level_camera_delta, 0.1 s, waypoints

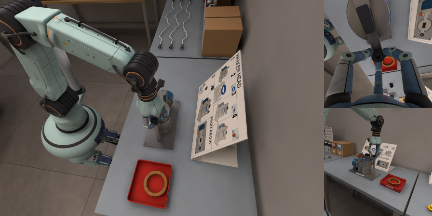R -80 539 331, 0 100 0, 57 0 -82, 24, tips 0 -20 145, 18 10 146, -16 12 146. Camera 731, -8 81 58, 100 9 0

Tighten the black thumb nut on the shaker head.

R500498501500532500496t500530481i463479469m535476469
